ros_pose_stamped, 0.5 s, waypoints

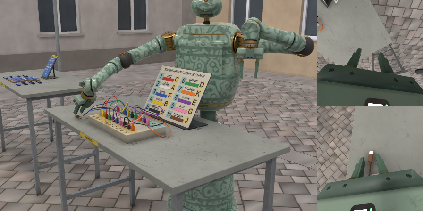R 564 -522 890, -5 -61 -79, -100 9 -1, 33. L 372 378 1145, 16 5 -99, -35 94 -1, 50. Base. Camera 1866 925 1395, -80 -55 -24, -57 82 -1
right_pose: {position: {x: 0.5641, y: -0.5224, z: 0.8897}, orientation: {x: 0.637, y: -0.699, z: 0.224, w: 0.237}}
right_gripper: {position: 0.0329}
left_pose: {position: {x: 0.3723, y: 0.3782, z: 1.1454}, orientation: {x: -0.177, y: 0.981, z: 0.012, w: 0.082}}
left_gripper: {position: 0.0502}
base: {forward: 0.0000, left: 0.0000, turn_left: 0.000}

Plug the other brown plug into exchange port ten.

right_pose: {position: {x: 0.5655, y: -0.5235, z: 0.8669}, orientation: {x: 0.639, y: -0.695, z: 0.229, w: 0.237}}
right_gripper: {position: 0.0000}
left_pose: {position: {x: 0.3727, y: 0.3783, z: 1.1453}, orientation: {x: -0.177, y: 0.981, z: 0.013, w: 0.082}}
